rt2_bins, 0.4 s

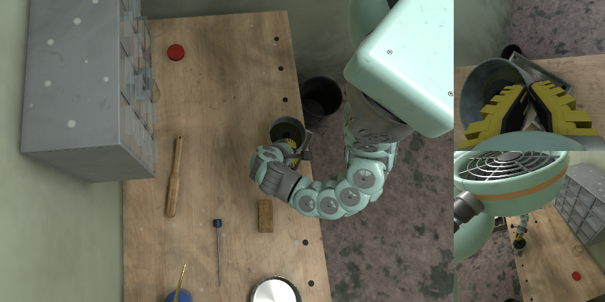R 235 -64 985, -61 19 -76, 57 78 -25, 1. Camera 565 -49 1980, -20 -16 -97, -64 77 1

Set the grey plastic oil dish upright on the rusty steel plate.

0 129 144 105 129 129 108 255
